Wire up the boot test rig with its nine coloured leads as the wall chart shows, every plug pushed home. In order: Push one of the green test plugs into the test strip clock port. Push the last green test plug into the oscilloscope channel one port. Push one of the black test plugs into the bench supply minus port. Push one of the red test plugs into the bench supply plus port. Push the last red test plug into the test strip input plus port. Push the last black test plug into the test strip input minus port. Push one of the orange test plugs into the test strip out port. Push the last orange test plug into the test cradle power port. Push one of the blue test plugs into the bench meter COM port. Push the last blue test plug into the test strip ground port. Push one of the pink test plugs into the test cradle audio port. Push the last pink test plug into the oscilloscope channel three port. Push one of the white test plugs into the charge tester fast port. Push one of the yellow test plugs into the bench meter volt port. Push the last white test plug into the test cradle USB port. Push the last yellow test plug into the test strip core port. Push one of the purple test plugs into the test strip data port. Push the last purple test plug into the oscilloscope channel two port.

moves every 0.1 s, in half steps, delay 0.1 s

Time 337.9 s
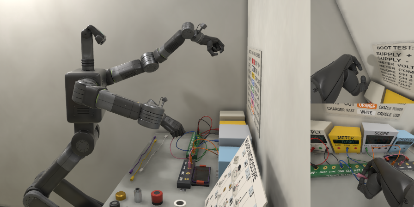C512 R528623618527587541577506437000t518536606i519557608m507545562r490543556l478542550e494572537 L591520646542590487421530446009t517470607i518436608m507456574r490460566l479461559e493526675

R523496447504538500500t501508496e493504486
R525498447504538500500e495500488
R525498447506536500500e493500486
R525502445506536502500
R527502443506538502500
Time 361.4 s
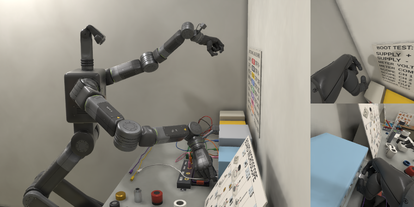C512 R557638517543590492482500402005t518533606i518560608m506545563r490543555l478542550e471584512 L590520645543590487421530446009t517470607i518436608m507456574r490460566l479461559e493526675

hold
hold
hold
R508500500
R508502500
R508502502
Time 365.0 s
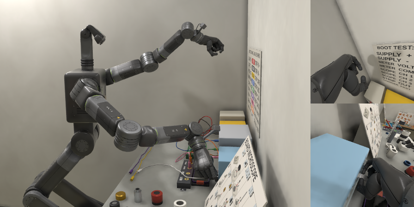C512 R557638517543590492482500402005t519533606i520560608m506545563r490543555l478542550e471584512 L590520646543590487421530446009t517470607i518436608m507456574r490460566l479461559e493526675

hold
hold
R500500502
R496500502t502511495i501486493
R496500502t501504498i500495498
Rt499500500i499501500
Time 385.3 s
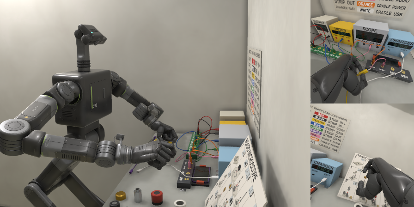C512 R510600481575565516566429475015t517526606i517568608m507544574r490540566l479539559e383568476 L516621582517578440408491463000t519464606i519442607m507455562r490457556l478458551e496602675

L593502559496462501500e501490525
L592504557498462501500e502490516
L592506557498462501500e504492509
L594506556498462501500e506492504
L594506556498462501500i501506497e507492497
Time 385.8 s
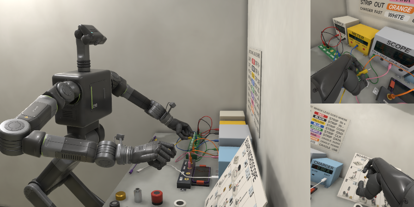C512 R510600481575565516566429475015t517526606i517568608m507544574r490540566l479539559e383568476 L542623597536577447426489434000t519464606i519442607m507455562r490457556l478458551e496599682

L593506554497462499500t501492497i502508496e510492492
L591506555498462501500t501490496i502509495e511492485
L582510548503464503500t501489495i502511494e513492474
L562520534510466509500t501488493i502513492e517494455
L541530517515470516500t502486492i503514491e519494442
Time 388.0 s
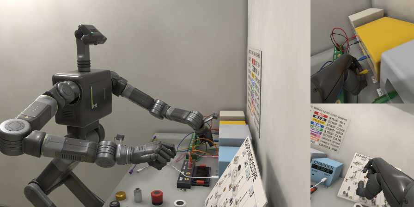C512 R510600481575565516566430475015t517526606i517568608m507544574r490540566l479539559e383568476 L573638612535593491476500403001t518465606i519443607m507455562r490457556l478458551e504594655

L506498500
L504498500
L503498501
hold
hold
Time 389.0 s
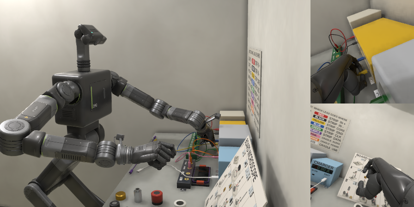C512 R510600481575565516566429475015t517526606i517568608m507544574r490540566l479539559e383568476 L576638612535593491476500403001t518465606i519443607m507455562r490457556l478458551e505593653

L516496496t502488494i502512492
L516494496t503487494i502513492
L516496496t504486493i503514491
L518496496
hold
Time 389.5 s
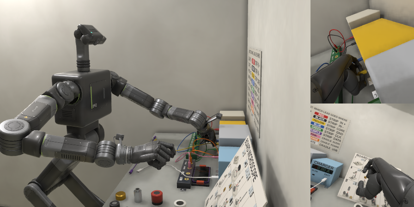C512 R510600482575564516566429475015t517526606i517568608m507544574r490540566l479539559e383568476 L577638611534594492477500403000t516463605i519443607m507455562r490457556l478458551e505592651

L513494495t503486492i502513492
L509494496
hold
hold
L504494499
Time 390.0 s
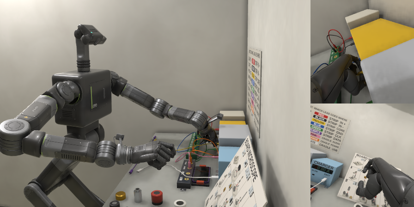C512 R510600481575565516566429475015t517526606i517568608m507544574r490540566l479539559e383568476 L578638611534594492477500403000t516463604i521442607m507455562r490457556l478458551e505591650

L497496503t503490495i500512493
Lt501497499i500504498
Lt499500500i500499500
Lt499501500
Lt500502500i500498500
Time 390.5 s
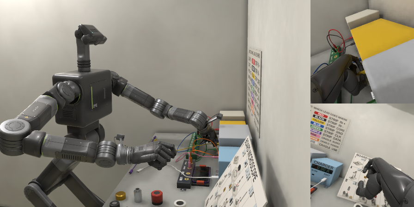C512 R510600481575565516566430475015t517526606i517568608m507544574r490540566l479539559e383568476 L578638611535593491476500403001t516464605i521441608m507455562r490457556l478458551e505592651

Lt500503501i500498500
Lt500504501i500497500
Lt500503500
Lt501502500i499498500m500501505r500500503l500502504
Lt501501500i498498500m500501506r500501504l500501503
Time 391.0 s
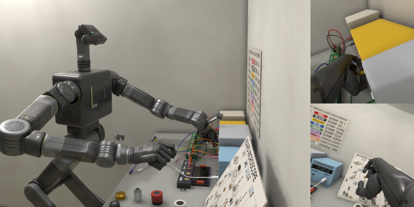C512 R510600481575565516566430475015t517526606i517568608m507544574r490540566l479539559e383568476 L578638611535593491476500403007t516469606i521437608m507455562r490457556l478458551e505592651

Lt501501501i497499500m500500507r500502507l501502506
Lm499500506r500501504
Lt501501500m499500505r499500504l500500503
Lm500501504r500500502l500500502
Lm500500502r500500502l500500502
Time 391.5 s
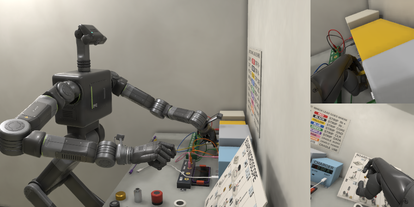C512 R510600481575565516566430475015t517526606i517568608m507544574r490540566l479539559e383568476 L578638611535593491476500403009t517470606i518436608m506456572r490459563l478460557e505592651

L499496503r500500502
L499488503496506495500r500500502
L499480503490512491500r500501501l501500501
L497470503486516486500r500501501e500506556
L495460504482518481500e497504565
L489448506483520477500e493504571
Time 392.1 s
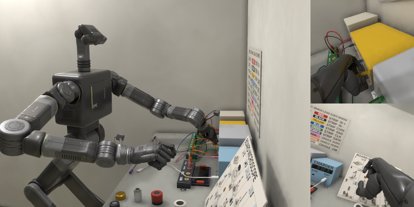C512 R510600481575565516566430475015t517526606i517568608m507544574r490540566l479539559e383568476 L578634611539590483469496405009t518470606i518436608m506456574r490460566l479461559e505593659

L482436505482520475500
L469428503483518472500
L458424497486518473500t500502501i500498500
L442434481490524478500
L429448465495532482500t500501500e492496535
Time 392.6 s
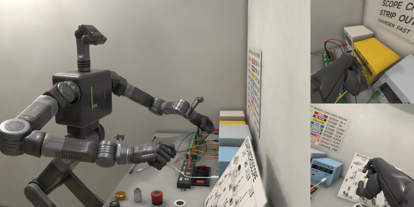C512 R510600481575565516566429475015t517526606i517568608m507544574r490540566l479539559e383568476 L572617610554575462451491413010t518471606i518436608m506456574r490460566l479461560e502594676

L423464454500536489500e497494520
L422474446502536495500e498498507
L421480444503536497500e499502498
L420480442503538497500e502502493
L420480442505538496500e505500490
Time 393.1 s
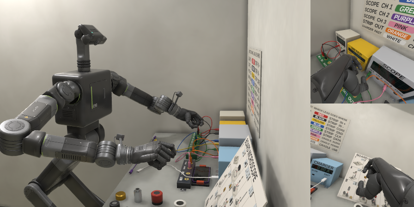C512 R510600481575565516566429475015t517526606i517568608m507544574r490540566l479539559e383568476 L552607597546570445426497433012t518472606i518434608m506456574r490460566l479461560e501594681

L421482444506538498500e505500485
L423486450504538499500e503500486
L426492457504536499500e503500490
L430498467506536498500
L434506474508538499500
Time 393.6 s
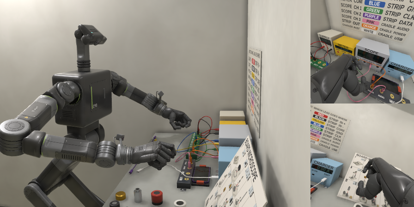C512 R510600481575565516566430475015t517526606i517568608m507544574r490540566l479539559e383568476 L530603582527572436408501462012t518472606i518434608m506456574r490460566l479461560e502594678

L437512481508538499500
L442516488508536499500
L443522492508536499500e498494518
L442524494511536500500e501492519
L443524496511536500500e499492515
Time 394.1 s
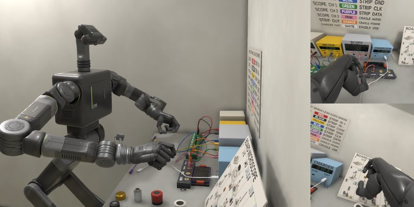C512 R510600481575565516566429475015t517526606i517568608m507544574r490540566l479539559e383568476 L513607576506577436400505495012t518472606i518434608m506456574r490460566l479461560e501593680

L445524495508536499500e499494513
L445526495509536501500e500494511
L447526495511536500500e502494506
L444526493510536498500e503494501
L442528494510536498500
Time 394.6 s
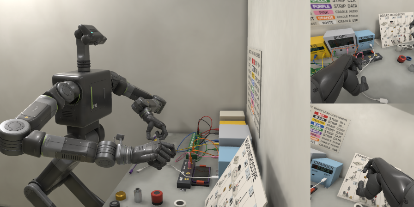C512 R510600481575565516566429475015t517526606i517568608m507544574r490540566l479539559e383568476 L497615575487583445404504529012t518472606i518434608m506456574r490460566l479461560e501592683

L443536496511536500500
L443548496509534501500
L452556497506526500500
L461562500504518500500
L475554503503510501500
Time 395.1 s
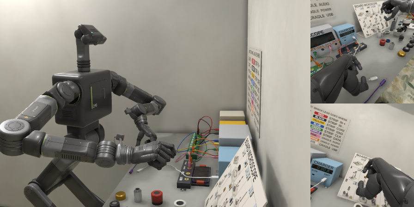C512 R510600481575565516566429475015t517526606i517568608m507544574r490540566l479539559e383568476 L481627574473587459418501557012t518472606i518434608m506456574r490460566l479461560e500594682

L486544503e488514502
L494524502
hold
hold
hold
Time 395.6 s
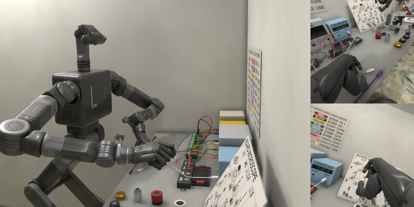C512 R510600481575565516566429475015t517526606i517568608m507544574r490540566l479539559e383568476 L477637574470587462420500560012t518472606i518434608m506456574r490460566l479461560e498597683

L500506489
L499516475
L496522467
L496524467499500498500
L498528473
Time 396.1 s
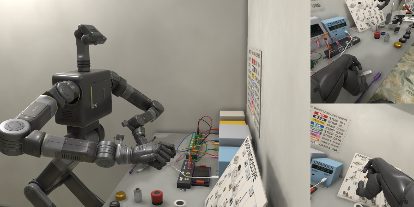C512 R510600481575565516566429475015t517526606i517568608m507544574r490540566l479539559e383568476 L477640568470587462420500560012t518472606i518434608m506456574r490460566l479461560e497600678

L499530479
L498528490
L497522499e496506495
L499512503
L501502502
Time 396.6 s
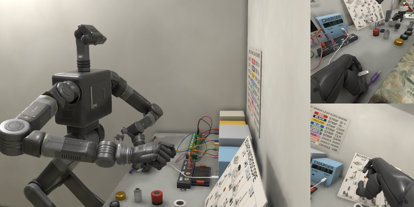C512 R510600481575565516566429475015t517526606i517568608m507544574r490540566l479539559e383568476 L476647564471588461420500560011t518472606i518434608m506456574r490460566l479461560e495604674

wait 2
L501502502i499501500
L501506502
L501508502t499500501
hold
L501510502t500495500i501505500
hold
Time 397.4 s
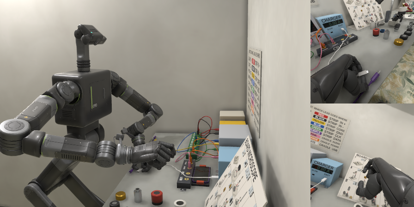C512 R510600481575565516566429475015t517526606i517568608m507544574r490540566l479539559e383568476 L476648564471587461420501561011t518471606i517435608m506456574r490460566l479461560e495604674

hold
L501510502i500504501
Li500504501
Lt499497501i500504501
L500512504t499497500i500504500
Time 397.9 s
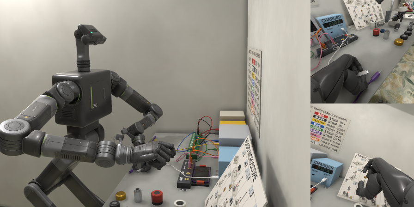C512 R510600481575565516566429475015t517526606i517568608m507544574r490540566l479539559e383568476 L477648564471587461420501561005t519468606i519441607m506456574r490460566l479461560e495604674

Lt499500500i499500500
Lt500494497i501506497m500500499r500500499l500500499
L500510504t500488494i502511494m500500497r500500497l500500497
Lt501483492i503515492
L501510504m500500497r500500497
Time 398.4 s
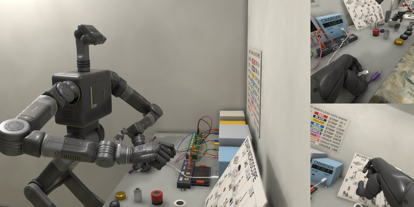C512 R510600481575565516566429475015t517526606i517568608m507544574r490540566l479539559e383568476 L476648564471587461420501561002t519466605i519442607m506456573r490460565l479461559e495604674

Lm500500497r500500497l501500498
Li503515491m500500497l501499498
Li503516491m500500497r500500497l501499498
Lm500500497r500500497l500500498
hold
L501492502t501483491m500500497r500499497l500500498
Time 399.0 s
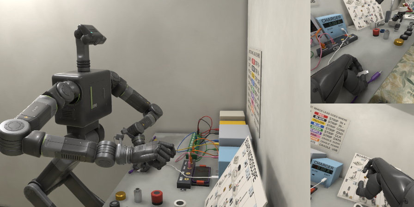C512 R510600481575565516566429475015t517526606i517568608m507544574r490540566l479539559e383568476 L477648564471587461420501561002t519466606i519443607m506456567r490460560l479460554e495604674

L499476503
L500456500500502500500t501484492i503515491m500499497l500499498
L504440499500504496500t500489495i502511494r499499498
L511434494504506488500t500492496i502508496e532466473
L516436485509512478500r500499499l500499499
